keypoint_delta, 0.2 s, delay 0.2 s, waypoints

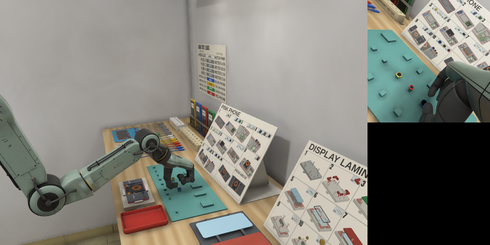R -44 576 1035, 2 100 2, 84 -3 53, 6, tips 23 38 129, 24 74 131, 8 52 89, -13 49 79. Camera 603, -2 29 96, 100 5 0

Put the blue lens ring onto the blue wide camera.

R499511500503500502496501497t500500500i500500500m500500500r499500500
